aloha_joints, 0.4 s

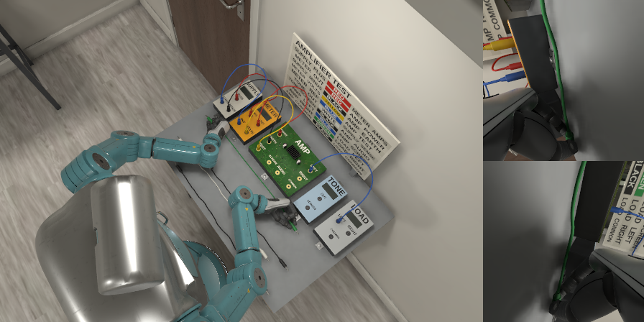R joints 42 -3 -72 61 -28 -102 39, 490 -122 11, 2 -85 -53, 100 2 1, 0, tips 15 37 124, 16 59 126, 6 44 69. L joints 26 33 -50 89 -29 -84 29, 491 377 11, 2 85 -53, -100 2 0, 0, tips 15 -37 124, 16 -59 125, 7 -44 69. Torso joints 340. Base. Camera 183 -246 1348, 21 29 -93, 81 -59 0
[0.458, 0.571, -0.873, 1.562, -0.499, -1.462, 0.503, 0.00, 0.015, -0.037, 0.124, 0.016, -0.059, 0.125, 0.007, -0.044, 0.069, 0.731, -0.060, -1.261, 1.069, -0.485, -1.776, 0.677, 0.00, 0.015, 0.037, 0.124, 0.016, 0.059, 0.126, 0.006, 0.044, 0.069, 0.340, 0.000, 0.000, 0.000]

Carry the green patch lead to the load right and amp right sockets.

[0.456, 0.586, -0.859, 1.604, -0.472, -1.477, 0.485, 0.00, 0.016, -0.049, 0.120, 0.018, -0.046, 0.121, 0.007, -0.044, 0.065, 0.735, -0.031, -1.256, 1.139, -0.464, -1.798, 0.664, 0.00, 0.017, 0.050, 0.120, 0.018, 0.043, 0.121, 0.006, 0.044, 0.066, 0.340, 0.000, 0.000, 0.000]
